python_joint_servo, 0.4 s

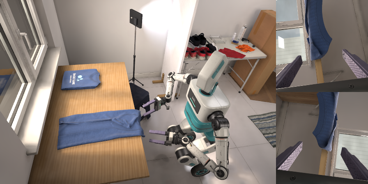R joints 22 60 -62 134 -41 -45 1, 490 -134 740, 93 37 -9, 10 0 100, 109. L joints 8 51 -46 133 -36 -39 -12, 492 125 735, 92 -37 -9, -10 0 -100, 113. Torso joints 128. Base. Camera 791 898 1951, -16 -72 -68, -98 18 5
right.servo_j([0.384, 1.039, -1.087, 2.337, -0.718, -0.794, 0.024])
right.gripper.move(0.109)
left.servo_j([0.133, 0.896, -0.803, 2.314, -0.637, -0.674, -0.208])
left.gripper.move(0.113)
torso.move(0.128)
base.move(0.000, 0.000, 0.000)

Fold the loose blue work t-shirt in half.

right.servo_j([0.369, 0.983, -1.056, 2.238, -0.874, -0.732, 0.103])
left.servo_j([0.140, 0.812, -0.772, 2.207, -0.763, -0.584, -0.162])
